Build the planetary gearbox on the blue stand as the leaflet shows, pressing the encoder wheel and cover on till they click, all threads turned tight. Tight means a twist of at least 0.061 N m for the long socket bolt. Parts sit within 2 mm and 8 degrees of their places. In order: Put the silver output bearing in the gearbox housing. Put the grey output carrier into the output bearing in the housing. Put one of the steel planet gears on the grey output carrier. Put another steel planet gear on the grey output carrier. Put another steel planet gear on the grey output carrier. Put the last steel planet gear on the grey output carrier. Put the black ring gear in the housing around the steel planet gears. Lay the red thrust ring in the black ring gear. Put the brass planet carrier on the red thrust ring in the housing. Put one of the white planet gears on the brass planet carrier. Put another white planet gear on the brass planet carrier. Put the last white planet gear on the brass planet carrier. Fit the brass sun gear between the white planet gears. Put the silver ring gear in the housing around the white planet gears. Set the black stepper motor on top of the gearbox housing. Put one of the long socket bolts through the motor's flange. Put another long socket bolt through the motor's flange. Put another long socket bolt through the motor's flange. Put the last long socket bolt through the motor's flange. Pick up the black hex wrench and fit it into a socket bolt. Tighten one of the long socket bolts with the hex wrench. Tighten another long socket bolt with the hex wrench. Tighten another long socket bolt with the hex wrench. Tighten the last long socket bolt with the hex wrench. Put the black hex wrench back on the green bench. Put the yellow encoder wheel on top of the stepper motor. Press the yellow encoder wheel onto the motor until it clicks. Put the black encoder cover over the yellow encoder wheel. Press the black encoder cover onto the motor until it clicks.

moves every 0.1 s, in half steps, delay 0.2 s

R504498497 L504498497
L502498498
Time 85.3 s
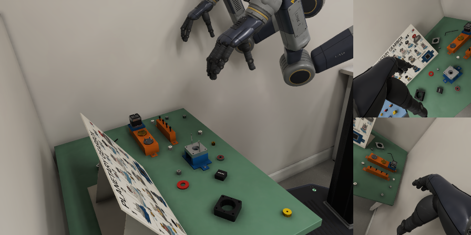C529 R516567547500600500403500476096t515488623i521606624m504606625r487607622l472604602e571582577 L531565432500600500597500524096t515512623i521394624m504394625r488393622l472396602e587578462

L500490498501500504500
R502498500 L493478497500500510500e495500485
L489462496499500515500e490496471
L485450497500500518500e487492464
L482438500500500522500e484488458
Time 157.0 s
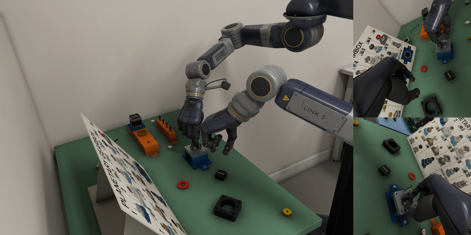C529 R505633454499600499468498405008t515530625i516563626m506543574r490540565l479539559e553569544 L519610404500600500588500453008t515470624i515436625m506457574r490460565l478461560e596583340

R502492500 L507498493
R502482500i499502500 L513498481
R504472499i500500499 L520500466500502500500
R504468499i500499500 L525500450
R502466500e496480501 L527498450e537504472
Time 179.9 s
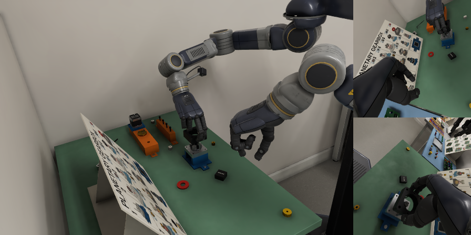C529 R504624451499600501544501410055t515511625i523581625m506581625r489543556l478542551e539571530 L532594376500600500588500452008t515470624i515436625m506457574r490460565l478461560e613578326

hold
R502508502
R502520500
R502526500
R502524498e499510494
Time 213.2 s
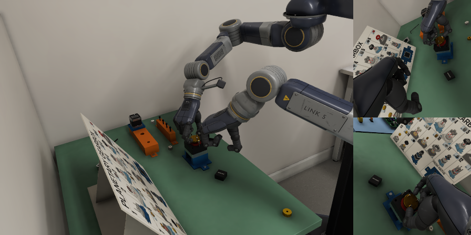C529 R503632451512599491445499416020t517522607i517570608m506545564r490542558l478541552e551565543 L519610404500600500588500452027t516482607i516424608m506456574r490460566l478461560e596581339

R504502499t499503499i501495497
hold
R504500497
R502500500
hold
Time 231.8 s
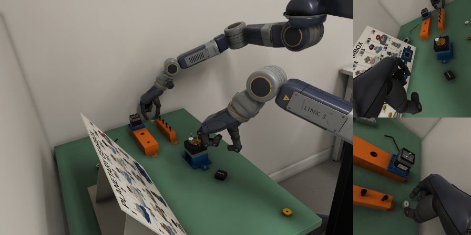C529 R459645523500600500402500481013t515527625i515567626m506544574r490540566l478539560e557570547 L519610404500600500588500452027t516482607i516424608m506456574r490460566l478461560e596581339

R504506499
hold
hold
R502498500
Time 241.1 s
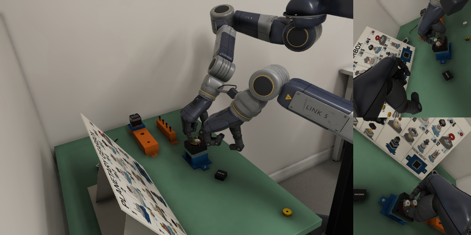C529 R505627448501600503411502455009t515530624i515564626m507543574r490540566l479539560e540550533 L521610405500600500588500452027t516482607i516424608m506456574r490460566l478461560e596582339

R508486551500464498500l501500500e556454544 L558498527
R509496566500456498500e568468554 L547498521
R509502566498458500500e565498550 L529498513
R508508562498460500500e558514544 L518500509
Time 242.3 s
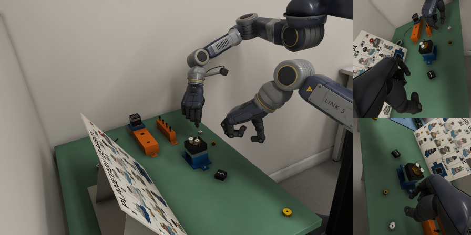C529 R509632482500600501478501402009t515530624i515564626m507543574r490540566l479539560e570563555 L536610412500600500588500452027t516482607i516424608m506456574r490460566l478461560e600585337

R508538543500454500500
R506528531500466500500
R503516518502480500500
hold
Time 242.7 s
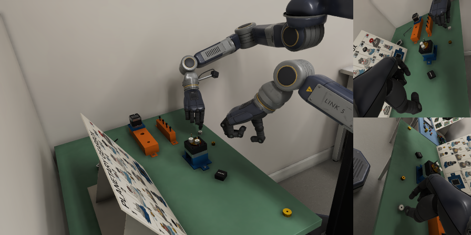C529 R510641492500600499514499401009t515530624i515564626m507543574r490540566l479539560e568572553 L536610412500600500588500452027t516482607i516424608m506456574r490460566l478461560e600585337

hold
R502500500
R504506501t500497500i500504500
R504514499
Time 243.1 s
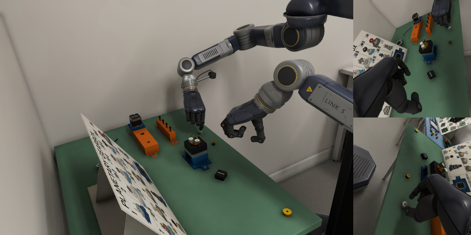C529 R510642493500600500520500402009t515530624i515564626m507543574r490540566l479539560e567573552 L536610412500600500588500452027t516482607i516424608m506456574r490460566l478461560e600585337

R504520499500502502500e500508498
R502520500e495504497
R502518500
R502514498
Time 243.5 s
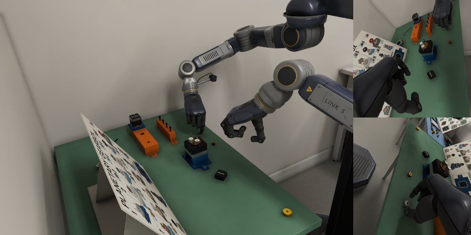C529 R510646494500600500519500402013t515527624i515567626m507543574r490540566l479539560e567574552 L536610412500600500588500452027t516482607i516424608m506456574r490460566l478461560e600585337

R504508499
hold
hold
hold
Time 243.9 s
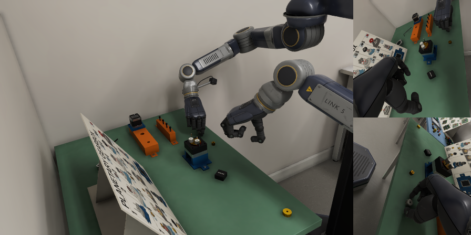C529 R510649494500600500519500402014t515527624i515567626m507543574r490540566l479539560e567576551 L536610412500600500588500452027t516482607i516424608m506456574r490460566l478461560e600585337

hold
Rt500505500i500495500
Rt500506500i500494500
Rt500506500i500494500
Rt500505500i500493500
Rt500504500i501494500
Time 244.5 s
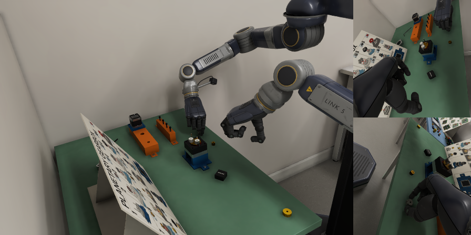C529 R510649494500600500519500402007t515531624i515563626m507543574r490540566l479539560e567576552 L536610412500600500588500452027t516482607i516424608m506456574r490460566l478461560e600585337

Rt500504500i501493500
Rt501504499i501495498m500500499
Rt501505498i501494497m500500497r500500497l500500498
Rt501506498
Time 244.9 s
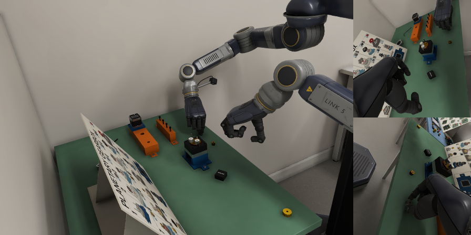C529 R510649494499600500519500402002t515533625i516559627m507543574r490540566l479539560e567576552 L536610412500600500588500452027t516482607i516424608m506456574r490460566l478461560e600585337

Rm500500497r500500497l500500497
Rt501505499m500500497r500500497
Rm500500497l500501498
hold
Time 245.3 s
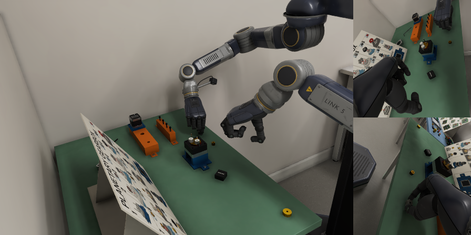C529 R510649494500600500519500402002t515533625i516558625m507544571r490540563l479539557e567576552 L536610412500600500588500452027t516482607i516424608m506456574r490460566l478461560e600585337

R502496498i500496499m500500498r500501499l500501498
R502488498
R503478495
R504470489500496500500
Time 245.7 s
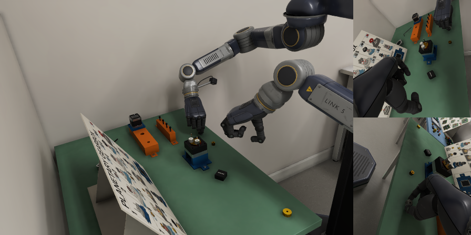C529 R510648493500600500519500402002t515533625i516558626m507544568r490540561l478540555e567576552 L536610412500600500588500452027t516482607i516424608m506456574r490460566l478461560e600585337

R506460478500490500500
R508446460500484500500e472468493
R509434441500478500500
R504432426500474500500
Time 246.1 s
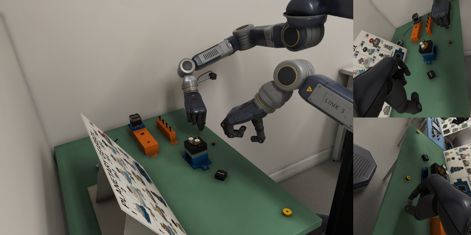C529 R511641490500600500524500403002t515534625i516559626m507544567r490541560l478540554e566573552 L536610412500600500588500452027t516482607i516424608m506456574r490460566l478461560e600585337

R500438416500472500500
R492450410500470500500e422476446
R487462405500472500500e420482436
R483476412500476500500e428490433
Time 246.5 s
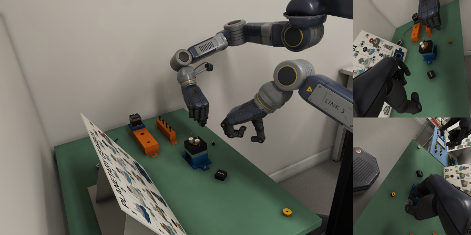C529 R511627474499600500543501410002t515534625i516559626m507544567r490541560l478540554e555566547 L536610412500600500588500452027t516482607i516424608m506456574r490460566l478461560e600585337

R483490424500480500500e441496436
R488502449498488500500
R495508474498494500500
R500506492
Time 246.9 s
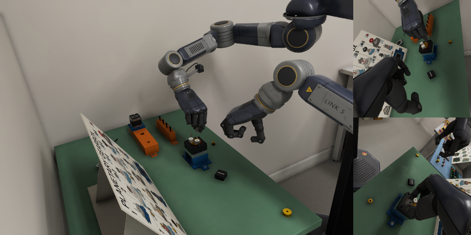C529 R507624456500600501558501418002t515534625i516559626m507544567r490541560l478540554e540563533 L536610412500600500588500452027t516482607i516424608m506456574r490460566l478461560e599585337

R502502498
hold
hold
R502504500501500504500
R502510500501500506500
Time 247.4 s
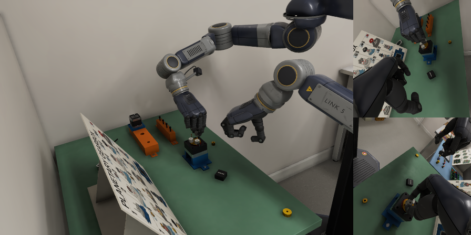C529 R506625454500600500559500419002t515534625i516559626m507544567r490541560l478540554e538565530 L536610412500600500588500452027t516482607i516424608m506456574r490460566l478461560e599585337

Rt500506498r499501499
R504502499
R504502499
hold
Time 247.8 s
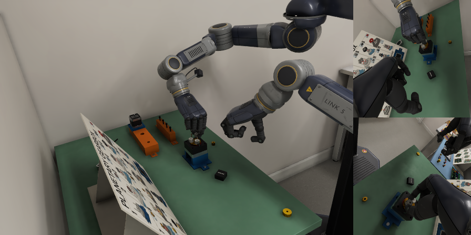C529 R506626454497600500559502419002t515534625i516559626m507544567r490541560l478540554e538565530 L536610412500600500588500452027t516482607i516424608m506456574r490460566l478461560e599585337

R502500502
R502500502
R502500500
hold
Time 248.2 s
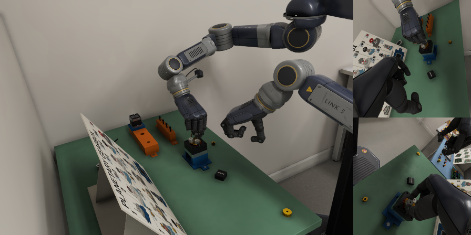C529 R506627454497600500559502419002t515534624i516559626m507544567r490542560l478541554e538565530 L536610412500600500588500452027t516482607i516424608m506456574r490460566l478461560e599585337

R502500498
R502502500
hold
hold
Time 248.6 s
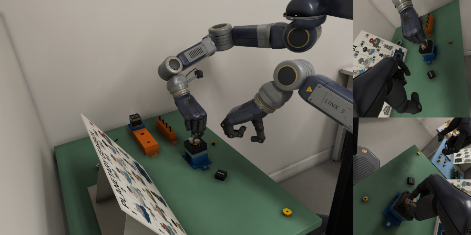C529 R506627454497600500559502419002t515534624i516559626m507544567r490542560l478541554e538566530 L536610412500600500588500452027t516482607i516424608m506456574r490460566l478461560e599585337

hold
R504502499
R504506499
R502506500
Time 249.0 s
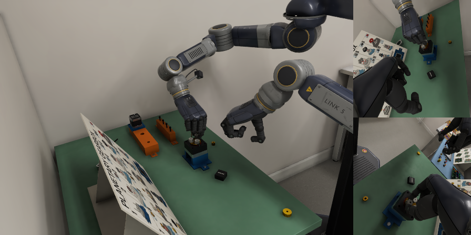C529 R506628454497600500559502419002t515534624i516559626m507544567r490542560l478541554e538566530 L536610412500600500588500452027t516482607i516424608m506456574r490460566l478461560e599585337

hold
hold
hold
Rt502505499
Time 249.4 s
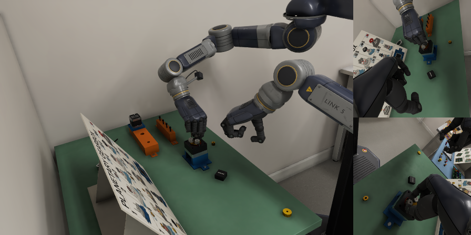C529 R506629454497600500559502419002t515534624i516559626m507544567r490542560l478541554e538567530 L536610412500600500588500452027t516482607i516424608m506456574r490460566l478461560e599585337

hold
R504498497
hold
hold
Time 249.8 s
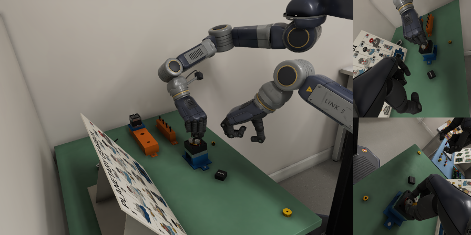C529 R506629454497600500559502419002t515534624i516559626m507544567r490542560l478541554e538567530 L536610412500600500588500452027t516482607i516424608m506456574r490460566l478461560e599585337

R504498499
hold
Rt500505499
Rt500502499i500498499
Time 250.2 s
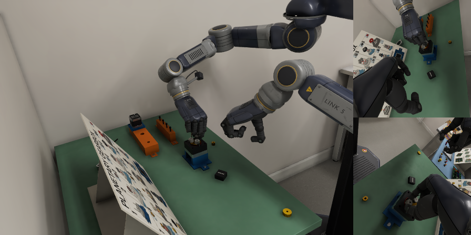C529 R506629454497600500559502419002t516534624i516559626m507544567r490542560l478541554e538567530 L536610412500600500588500452027t516482607i516424608m506456574r490460566l478461560e599585337

Rt500499500i500501500
Rt500498500i500502500
Rt500497500i499503500
Rt500496500i499504500
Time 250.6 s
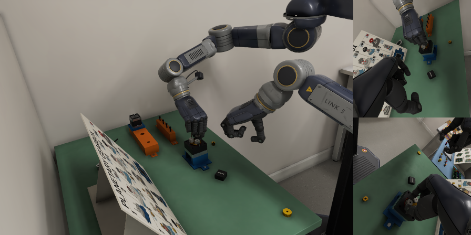C529 R506629454497600500559502419003t515533624i516559626m507544567r490542560l478541554e538567530 L536610412500600500588500452027t516482607i516424608m506456574r490460566l478461560e599585337

Rt500498500m500500501r500500501l500500501
Ri500502500m500500502r500499503l500500502
Rm499501503r500499505l500500503
Rm499501503l500500502
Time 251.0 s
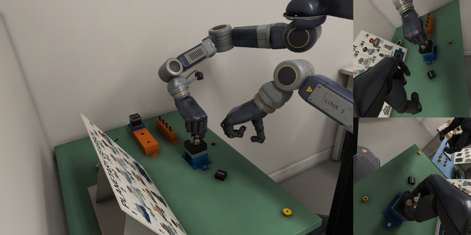C529 R506629454497600500559502419009t515530624i515563626m507544568r490542560l478541554e538567530 L536610412500600500588500452027t516482607i516424608m506456574r490460566l478461560e599585337

Rm500500502l500500502
Rm500500502r500500502
Rm500500502
Rm500500502
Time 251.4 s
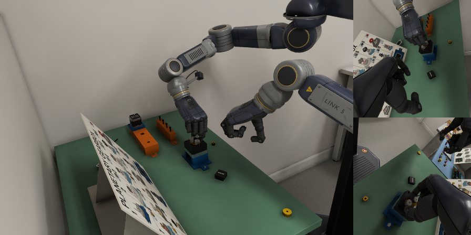C529 R506629454497600500559502419009t515530624i515564626m506544572r490540565l478540558e538567530 L536610412500600500588500452027t516482607i516424608m506456574r490460566l478461560e599585337

R502492500l501499501
R502480500m500500501
R504470499500502500500
R504466499500504500500l500499501e501476504
R510468508500512500500m500499501e509478515
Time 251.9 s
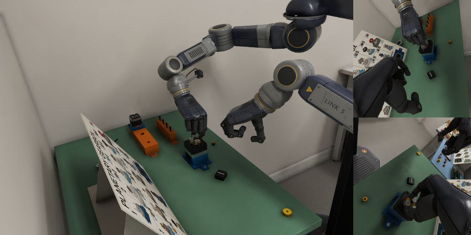C529 R506626454497600500559502419009t515530624i515564626m506544573r490540566l479540559e538566530 L536610412500600500588500452027t516482607i516424608m506456574r490460566l478461560e599585337

R520472520500520500500e530486537
R532488537500528500500e547496552
R540508547500532500500e558500558
R541526545498532498500e561512553
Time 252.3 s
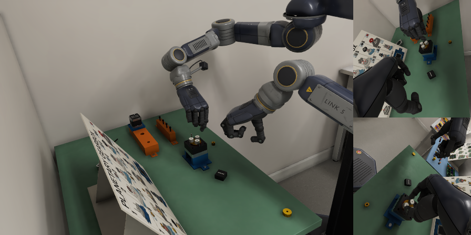C529 R509620457497600500549502413009t515530624i515564626m506543574r490540566l478539560e541562535 L536610412500600500588500452027t516482607i516424608m506456574r490460566l478461560e599585337

R531536535498528498500e553518541
R523542526500528498500e542516528
R521544522502532498500e542514526
R520546520500536500500e546516526
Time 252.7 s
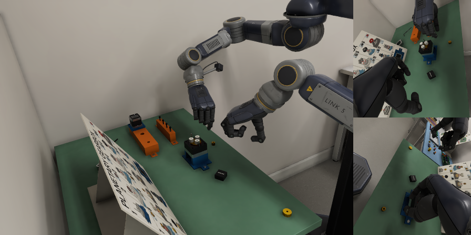C529 R516627466498600500528501404009t515530624i515564626m506543574r490540566l478539560e554564546 L536610412500600500588500452027t516482607i516424608m506456574r490460566l478461560e600584337

R520552520500536500500e545518524
R518548519500530500500e538518517
R515538513500522500500e527512511
R509524506500514500500
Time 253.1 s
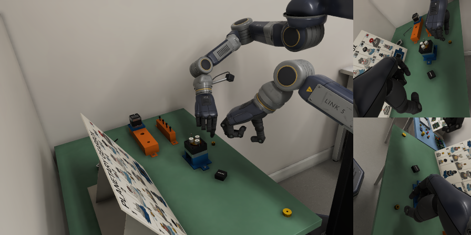C529 R520638470500600501502501400009t515530624i515564626m506543574r490540566l478539560e564567552 L536610412500600500588500452027t516482607i516424608m506456574r490460566l478461560e600585337

hold
hold
hold
R502508502t500497500i500502500
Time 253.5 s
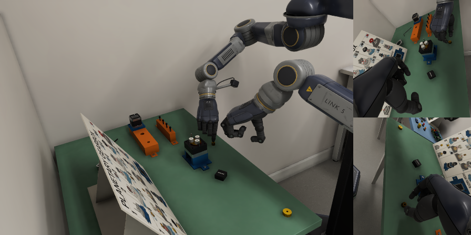C529 R521642472500600500494500400009t515530624i515564626m506543574r490540566l478539560e568569553 L536610412500600500588500452027t516482607i516424608m506456574r490460566l478461560e600585337

R502516502
R502520502t500498500
R502520500
R502518500
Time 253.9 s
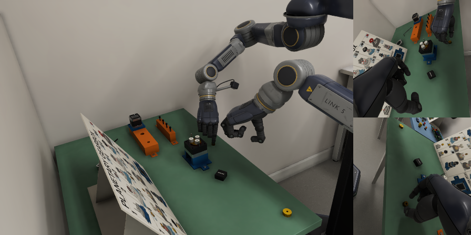C529 R521644472500600500494500400012t515527624i515566626m506543574r490540566l478539560e568570553 L536610412500600500588500452027t516482607i516424608m506456574r490460566l478461560e600585337

R504514499
R504508499
hold
hold
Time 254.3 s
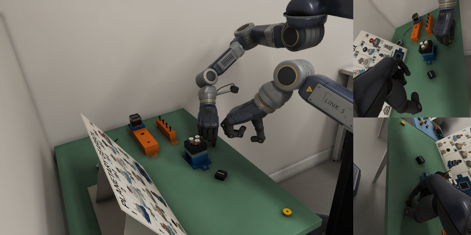C529 R521648472500600501494501400012t515527624i515566626m506543574r490540566l478539560e568573553 L536610412500600500588500452027t516482607i516424608m506456574r490460566l478461560e600585337

hold
Rt500506500i500494500
hold
Rt500506500i501493500
Rt500505500i501493500
Rt500505500i501494500
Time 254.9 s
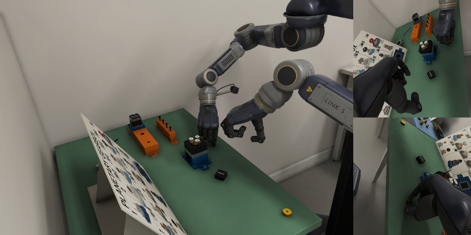C529 R521649472500600501494501400005t515532625i516561626m506543574r490540566l478539560e569573553 L536610412500600500588500452027t516482607i516424608m506456574r490460566l478461560e600585337

Rt500503500
Rt500504498i500494497m500500499r500500499l501501499
Rt500505498i500493497m500500497r500500497l501501498
Rt500508498i501492498l501500497
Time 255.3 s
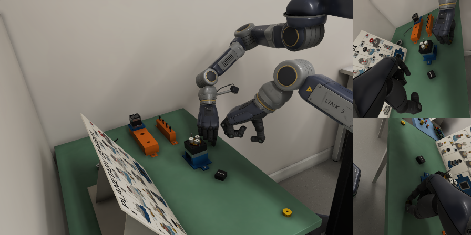C529 R521648472500600501494501400001t515534625i516557627m506543574r490540566l478539560e569573553 L536610412500600500588500452027t516482607i516424608m506456574r490460566l478461560e600585337

Rm500500497r500500497l500500497
Rm500500497r500500497
hold
Rt501507498m500500497r500501498l500501498
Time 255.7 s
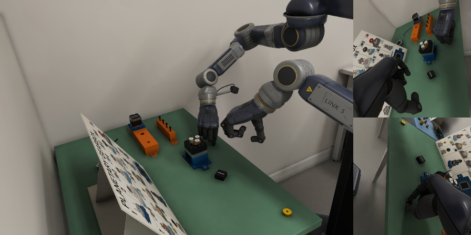C529 R521648472500600501494501400000t515535625i516556626m506543571r490540563l479539556e569573553 L536610412500600500588500452027t516482607i516424608m506456574r490460566l478461560e600585337

R502494498
R500486498
R499474494e492484500
R496462489e485474499
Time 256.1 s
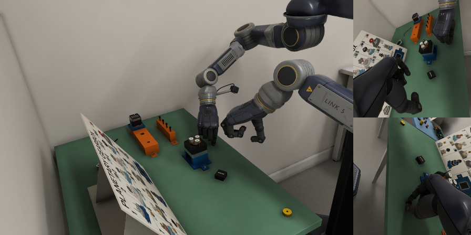C529 R521648472500600501494501400000t515535625i516556626m506543568r490541560l478540554e568573553 L536610412500600500588500452027t516482607i516424608m506456574r490460566l478461560e600585337

R490444482e481468498
R483428475e474466493
R475418468e465460487
R472416463e457458480
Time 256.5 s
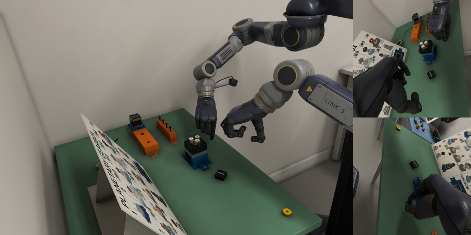C529 R519638469500600501494501400000t515535625i516556626m506543567r490541560l478540554e566568553 L536610412500600500588500452027t516482607i516424608m506456574r490460566l478461560e600585337

R464428452e448462472
R456448441e437474459
R455474439e438490455
R462502450e449504457
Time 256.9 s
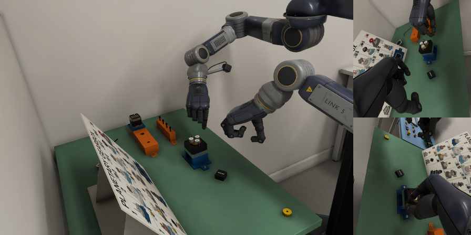C529 R511622460500600501494501400000t515535625i516556626m506543567r490541560l478540554e557559548 L536610412500600500588500452027t516482607i516424608m506456574r490460566l478461560e600585337

R477518468
R491522487
R500516498
hold
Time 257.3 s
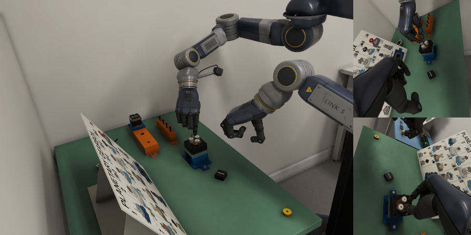C529 R504623451500600501494501400000t515535625i516556626m506543567r490541560l478540554e546559540 L536610412500600500588500452027t516482607i516424608m506456574r490460566l478461560e600585337

R504500499
hold
hold
R504504499494500499500
R504508499491500498500
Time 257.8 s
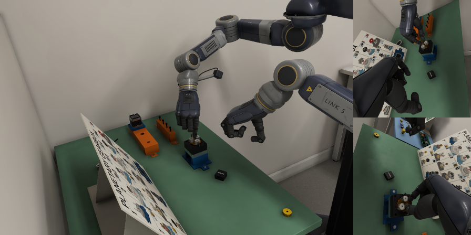C529 R504624451500600501494501400000t515535625i516556626m506543567r490541560l478540554e546560540 L536610412500600500588500452027t516482607i516424608m506456574r490460566l478461560e600584337

R502508500494500499500
hold
R502500500500500500500
R504500499
